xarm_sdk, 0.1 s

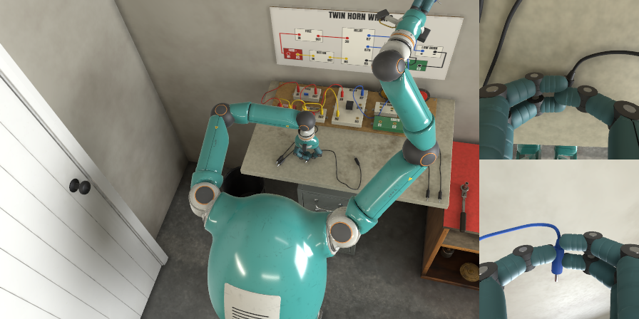R 498 -351 1609, 94 -29 16, -22 -18 96, 3, tips 0 -12 129, 12 8 130, -12 9 131. L 453 -33 868, 1 0 -100, 0 -100 0, 0, tips 0 4 126, 12 0 128, -12 0 127. Base. Camera -509 -291 2340, 50 29 -82, 29 -94 -16
right.set_servo_cartesian([497.7, -351.4, 1609.1, 80.3, -13.4, 75.4])
right.set_gripper_position(22)
right.move_thumb(0.0, -11.6, 128.8)
right.move_index(11.5, 8.5, 130.0)
right.move_middle(-11.5, 9.0, 131.3)
left.set_servo_cartesian([453.5, -33.1, 867.7, -179.8, -0.5, 0.0])
left.set_gripper_position(0)
left.move_thumb(0.0, 4.2, 126.4)
left.move_index(11.5, -0.5, 128.1)
left.move_middle(-11.5, -0.2, 127.4)
base.move(0.0, 0.0, 0.0)

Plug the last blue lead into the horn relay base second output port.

right.set_servo_cartesian([498.2, -352.2, 1609.1, 80.3, -13.4, 75.4])
right.set_gripper_position(0)
right.move_thumb(0.0, 1.3, 120.4)
right.move_index(11.5, -1.4, 123.9)
right.move_middle(-11.5, -3.1, 124.0)
left.set_servo_cartesian([453.6, -32.7, 865.9, -179.7, -0.4, 0.0])
left.move_thumb(0.0, -3.5, 121.4)
left.move_index(11.5, 6.2, 124.5)
left.move_middle(-11.5, 6.1, 124.3)
base.move(-0.1, 0.0, 0.0)
